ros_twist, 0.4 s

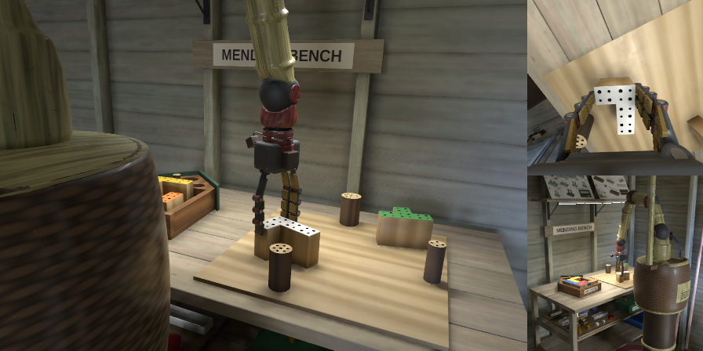R 527 -125 927, 1 0 -100, 93 -37 1, 78. Base. Camera -205 -421 1240, 88 39 -26, 41 -91 3

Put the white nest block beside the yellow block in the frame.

twist: {linear: {x: 0.000, y: 0.000, z: 0.156}, angular: {x: 0.00, y: 0.00, z: 0.01}}
gripper: {position: 0.068}
cmd_vel: {linear: {x: 0.000, y: 0.000}, angular: {z: 0.000}}
